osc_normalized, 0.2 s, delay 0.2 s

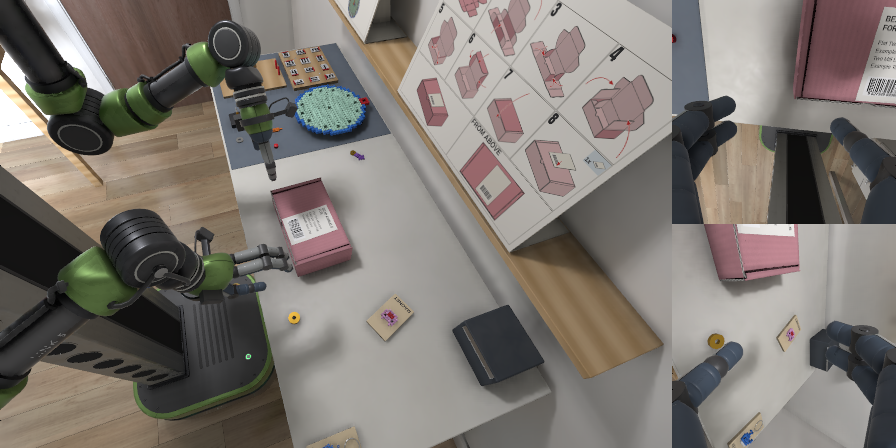R 325 -164 169, 79 3 -62, 62 2 79, 70, tips 0 -44 144, 12 43 145, -12 44 145. L 379 120 167, 3 2 -100, 3 -100 -2, 81, tips 0 49 145, 12 -48 146, -12 -48 146. Base. Camera 346 -415 723, 20 49 -85, 95 -32 3

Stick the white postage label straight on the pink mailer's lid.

done
